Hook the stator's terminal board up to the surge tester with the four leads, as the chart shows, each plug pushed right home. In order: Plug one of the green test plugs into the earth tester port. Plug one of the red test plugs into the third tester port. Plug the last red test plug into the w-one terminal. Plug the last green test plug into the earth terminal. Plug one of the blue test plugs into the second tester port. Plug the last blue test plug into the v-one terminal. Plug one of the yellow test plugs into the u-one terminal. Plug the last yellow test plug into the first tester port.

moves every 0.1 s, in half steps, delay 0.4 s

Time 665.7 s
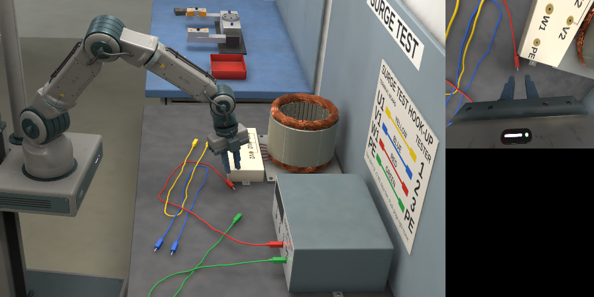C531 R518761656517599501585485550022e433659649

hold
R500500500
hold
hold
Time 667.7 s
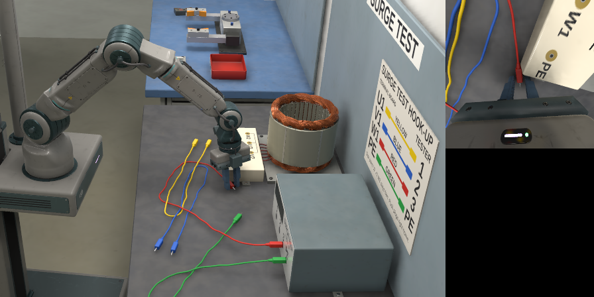C531 R519776657510599495588494548022e443666652

hold
R497498497500496500500
R494498491501494502500
R487496483499490502500
R484496477497486505500
R480498472495484505500
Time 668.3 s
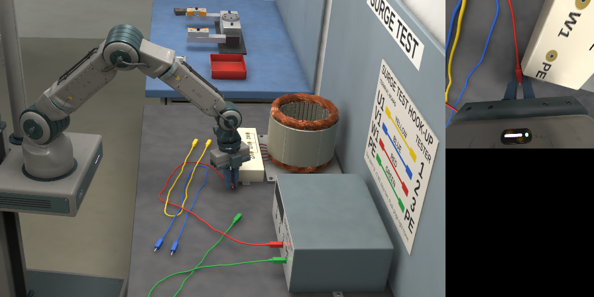C531 R519776657510599495587494549012e442666652

R480500470496484507500
R484502477497486505500
R490502486499490502518
R496502493
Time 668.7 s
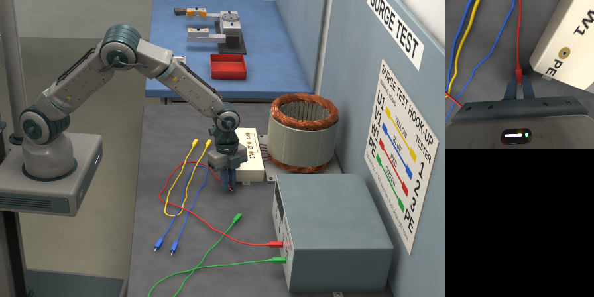C531 R515776652507600494582498558012e441665649

R497500497
hold
hold
hold
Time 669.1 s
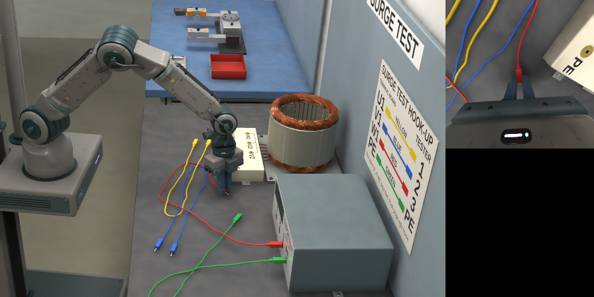C531 R513776649505600493578500563030e440665647

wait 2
R501484502498500499500
R501466502493500496500e482482511
R497436505484500488500
R493416506473500478500
